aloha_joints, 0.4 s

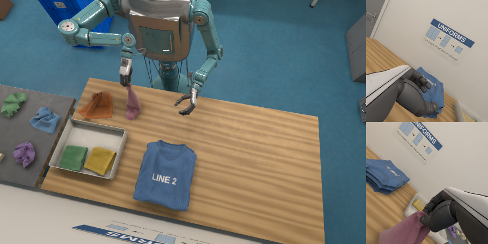R joints 100 30 -102 136 32 -100 109, 448 -93 1039, 33 -3 -95, 94 -5 33, 2, tips 16 42 122, 20 59 125, 4 59 125. L joints 1 23 -3 122 22 -34 83, 523 211 996, 60 -76 -25, -78 -62 0, 36, tips 15 -22 125, 21 -72 126, 4 -73 125. Torso joints 327. Base. Camera 980 336 1982, -36 -8 -93, -20 98 -1
[0.011, 0.398, -0.047, 2.128, 0.385, -0.593, 1.457, 0.37, 0.015, -0.022, 0.125, 0.021, -0.072, 0.126, 0.004, -0.073, 0.125, 1.751, 0.531, -1.788, 2.382, 0.562, -1.752, 1.897, 0.02, 0.016, 0.042, 0.122, 0.020, 0.059, 0.125, 0.004, 0.059, 0.125, 0.327, 0.000, 0.000, 0.000]

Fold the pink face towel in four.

[0.014, 0.400, -0.043, 2.137, 0.386, -0.602, 1.460, 0.38, 0.015, -0.021, 0.125, 0.021, -0.072, 0.126, 0.004, -0.072, 0.126, 1.862, 0.392, -1.695, 2.224, 0.701, -1.852, 1.904, 0.00, 0.019, 0.067, 0.109, 0.020, 0.040, 0.117, 0.005, 0.050, 0.120, 0.324, 0.000, 0.000, 0.000]
